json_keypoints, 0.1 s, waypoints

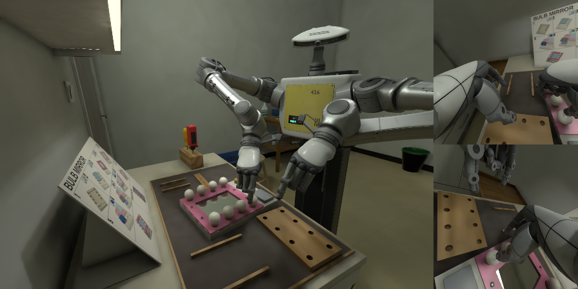R 592 90 96, 7 3 -100, 84 53 7, 29, tips 13 19 135, 16 81 135, 7 47 80, -11 43 71. L 589 204 163, 22 -29 -93, -96 -24 -15, 46, tips 12 -8 134, 16 -94 136, 7 -47 80, -11 -43 71. Base. Camera 1000 444 426, -59 -75 -29, -77 63 -5
{"right": {"points": [584.5, 86.2, 216.0, 571.7, 77.2, 94.6, 613.0, 103.3, 98.2], "thumb": [13.3, 18.7, 135.0], "index": [16.2, 80.8, 135.3], "middle": [7.0, 46.8, 79.8], "ring": [-10.7, 43.5, 71.1]}, "left": {"points": [562.8, 239.5, 274.3, 557.5, 196.4, 157.6, 620.9, 212.0, 167.7], "thumb": [11.6, -8.1, 133.8], "index": [16.4, -93.9, 135.5], "middle": [6.7, -46.7, 79.7], "ring": [-10.8, -43.5, 71.1]}, "base": [0.0, 0.0, 0.000]}

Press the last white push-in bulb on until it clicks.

{"right": {"points": [588.6, 28.8, 245.9, 570.8, 16.7, 123.5, 625.4, 51.3, 129.3], "thumb": [11.5, 7.9, 133.6], "index": [16.2, 93.5, 135.3], "middle": [7.0, 46.8, 79.4], "ring": [-10.7, 43.4, 70.9]}, "left": {"points": [560.7, 239.9, 274.9, 556.2, 196.0, 158.6, 619.2, 211.7, 168.8], "thumb": [12.2, -7.9, 133.9], "index": [16.4, -94.0, 135.5], "middle": [6.7, -46.7, 79.8], "ring": [-10.8, -43.6, 70.0]}, "base": [0.1, 0.3, 0.001]}
